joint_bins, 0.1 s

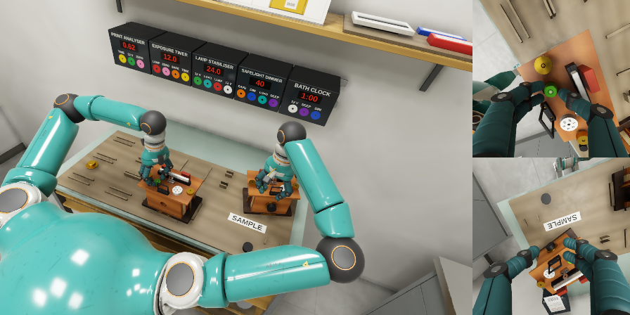R joints 140 98 -85 107 116 -106 -32, 430 -347 227, 0 0 -100, 28 96 0, 36, tips 0 -27 146, 12 26 147, -12 26 147. L joints 127 51 -66 114 -67 98 64, 377 39 155, -4 2 -100, 85 -52 -4, 21, tips 0 20 145, 12 -18 146, -12 -18 146. Torso joints 380. Base. Camera -101 -327 823, 72 15 -68, 32 -94 13

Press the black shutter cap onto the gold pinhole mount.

128 128 128 128 128 128 128 73 128 128 128 128 128 128 128 128 128 132 128 131 124 132 132 127 43 128 128 128 128 128 128 128 128 128 128 128 128 128
